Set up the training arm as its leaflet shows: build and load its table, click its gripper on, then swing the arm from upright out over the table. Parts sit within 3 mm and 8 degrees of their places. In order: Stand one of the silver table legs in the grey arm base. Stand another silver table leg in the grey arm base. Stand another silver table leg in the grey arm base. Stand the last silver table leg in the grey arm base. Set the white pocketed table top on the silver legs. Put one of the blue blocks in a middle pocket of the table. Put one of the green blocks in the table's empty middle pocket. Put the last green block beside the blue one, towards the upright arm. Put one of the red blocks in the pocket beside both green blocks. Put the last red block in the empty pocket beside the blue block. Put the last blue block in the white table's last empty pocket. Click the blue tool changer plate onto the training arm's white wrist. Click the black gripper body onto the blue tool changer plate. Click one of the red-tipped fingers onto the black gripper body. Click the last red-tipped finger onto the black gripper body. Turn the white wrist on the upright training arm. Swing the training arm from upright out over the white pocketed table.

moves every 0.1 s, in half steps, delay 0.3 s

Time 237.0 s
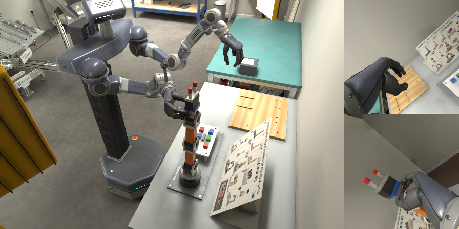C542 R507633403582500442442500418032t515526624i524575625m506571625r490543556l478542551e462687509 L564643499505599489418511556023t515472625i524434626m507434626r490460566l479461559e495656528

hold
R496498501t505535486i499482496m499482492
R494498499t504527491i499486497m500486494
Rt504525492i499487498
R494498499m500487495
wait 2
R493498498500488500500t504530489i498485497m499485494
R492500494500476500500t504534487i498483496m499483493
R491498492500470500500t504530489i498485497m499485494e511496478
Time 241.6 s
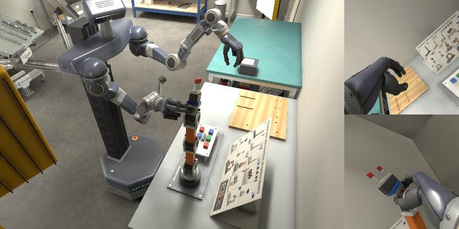C542 R508635405591499460469435431031t519527624i523577625m506570624r490543556l478542551e445714486 L564643498505599489418511556023t515472625i524434626m507434626r490460566l479461559e495656528

R499502511465500511500
R499502508465500514500
R498502507465500514500
R498502507463500512500
R498502507463500512500t494537484i500481495
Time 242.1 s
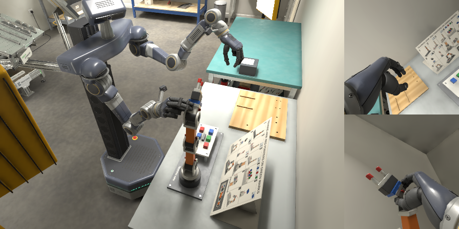C542 R508636407592498461478414454032t517526624i523576625m506570624r490543556l478542551e432722473 L564643498505599489418510556023t515472625i524434626m507434626r490460566l479461559e495656528

R498504507465500514500
R498502507465500514500
R498502507465500514500
R498504507465498514500
R504506520465498514500
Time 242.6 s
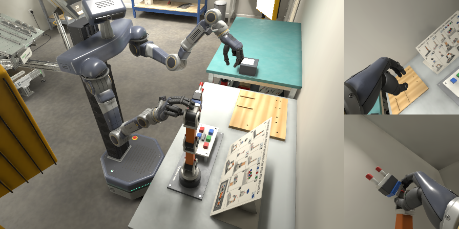C542 R509638408592497462490402483032t517526624i523576625m507570624r490543556l478542551e417723455 L564643498505599489418510556023t515472625i524434626m507434626r490460566l479461559e495656528

R511506535465500514500
R515508547466498512500
R516512551466498512500
R516514549465498514500
R515516544465498514500
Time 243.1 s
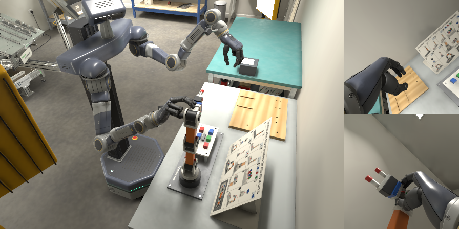C542 R510641411592497462503401515032t514526624i523575625m507570624r490543556l478542551e402716438 L564643498505599489418511556023t515472625i524434626m507434626r490460566l479461559e495656528

R514520543465498514500
R514522543467498514500
R514526540467498514500
R513528538465498514500
R512530534466498515500
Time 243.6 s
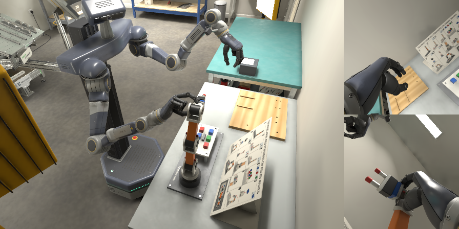C542 R513646420593496463512409540032t513526624i524575625m507570624r490543556l478542551e397711433 L564643498505599489418511556023t515472625i524434626m507434626r490460566l479461559e495656528

R512532534466500515500t500537484i499482496
R511534530467500514500
R510536528467498514500
R510536525467498514500t502537485m499484495
R509536524467500514500
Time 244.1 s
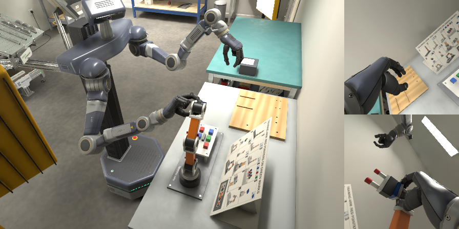C542 R517655429593497464523428566032t512526624i524575625m507571624r490543556l478542551e392704426 L564643498505599489418511556023t515472625i524434626m507434626r490460566l479461559e495656528

R510528525473500512500
R511518530481500508500
R514512535482498507500t504538484i499484496
R516512541482496507500
R518522550479498509500
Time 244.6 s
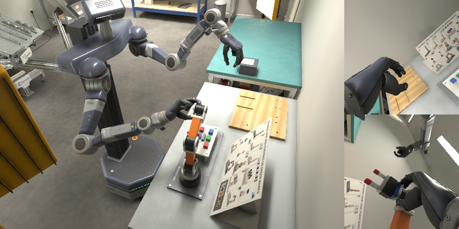C542 R519664433594498465529448580032t511526624i524574625m507570624r490543556l478542551e389698421 L564643498505599489418511556023t515472625i524434626m507434626r490460566l479461559e495656528

R520532556473498512500m499487495
R520540556470496511500
R520542553469496510500t505540483i499486497
R518546550470496511500
R516548549470496511500
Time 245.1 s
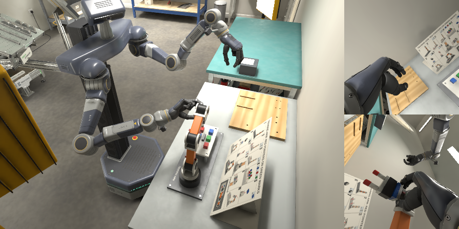C542 R522671441593499464533465588032t512524625i524572625m507569624r490543556l478542551e392694418 L564643498505599489418511556023t515472625i524434626m507434626r490460566l479461559e495656528

R517550546470498511500
R513546541473498512500t506540483
R506524523484496508500
R498498507
R497490503
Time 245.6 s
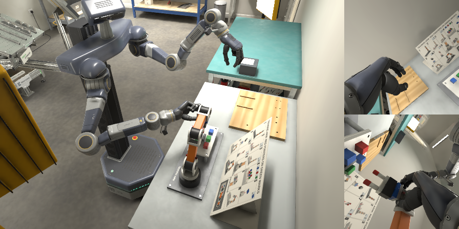C542 R526684450594499465535493593032t512524624i524573625m506569624r490543556l478542551e397689415 L564643498505599489418511556023t515472625i524434626m507434626r490460566l479461559e495656528

Rt506539484i498484496
hold
hold
R501492507t504530489i498487497m499489496
R502492509t501511498i499495499m500496499
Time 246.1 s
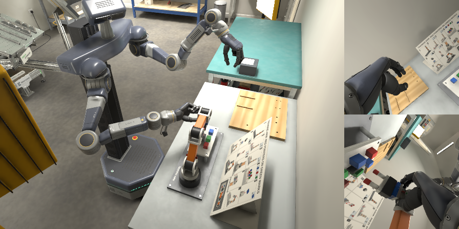C542 R526688451594500466534501594032t513525624i525574625m507570624r490543556l478542551e398685413 L564644499505599489418510556023t515472625i524434626m507434626r490460566l479461559e495656528

R500492510t500499500i500501500m500501500
R502492512t500498500i500502500m500502500
Rt500498499i500504500m500503500
R500494510t499498499i500505500m500505500
R489494512t499492499i500506500m500507500r500498503l500498504
R471496516t499493500i500502500m500504501r500497504l500499503
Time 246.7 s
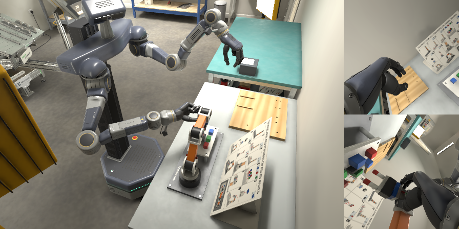C542 R526688452594500466534502594038t514521625i524576625m507572625r490543556l478542551e399685413 L564643498505599489418511556023t515472625i524434626m507434626r490460566l479461559e495656528

R454496520i499498500r500499505l501498506
R442496521t500498500r500499503l501500503
R435498522l500500503
R432500524t500502500r500500502l500500502
R429500527m500501500r500500502
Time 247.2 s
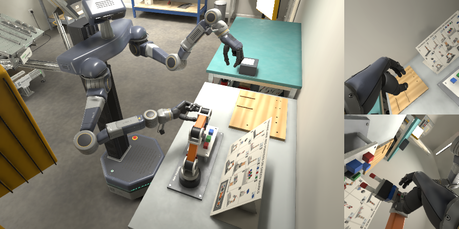C542 R521687455594500467533501594051t515513624i524580625m507578625r490541560l478540554e394686414 L564643498505599489418510556023t515472625i524434626m507434626r490460566l479461559e495656528

R426500530t500503500r500500502
R426498530r500500502l500500501
R432498527r500500502
R447500520r500500502
R463500515500500500500l501499501
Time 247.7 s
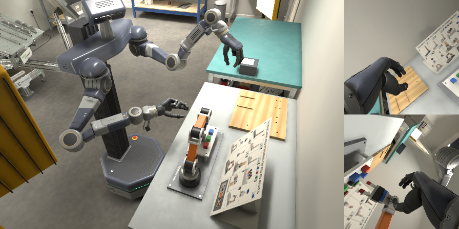C542 R500687462594499466534501594049t515515624i523578625m507579626r490540564l478540558e372688420 L564643498505599489418510556023t515472625i524434626m507434626r490460566l479461559e495656528

R482500510
hold
hold
hold
R498498501
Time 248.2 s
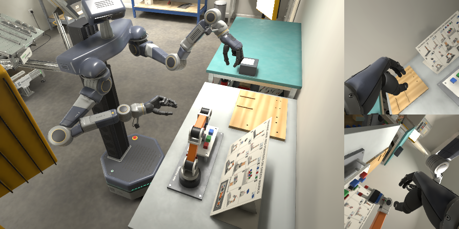C542 R489687466594499466534501594048t515515624i523578625m507579626r490540566l479539560e363688426 L564643498505599489418511556023t515472625i524434626m507434626r490460566l479461559e495656528

hold
hold
hold
hold
hold
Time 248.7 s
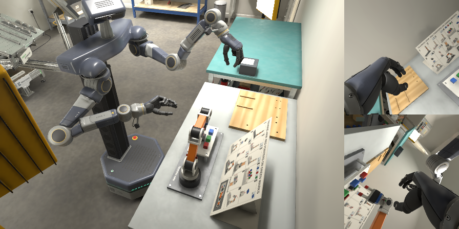C542 R490687466594499466534501594048t515515624i523578625m507579626r490540566l479539560e363688426 L564643498505599489418511556023t515472625i524434626m507434626r490460566l479461559e495656528

hold
hold
hold
hold
hold
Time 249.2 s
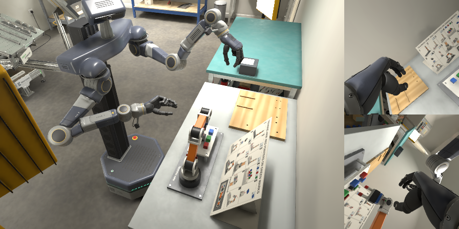C542 R490687466594499466534501594048t515515624i523578625m507579626r490540566l479539560e363688426 L564643498505599489418511556023t515472625i524434626m507434626r490460566l479461559e495656528

done
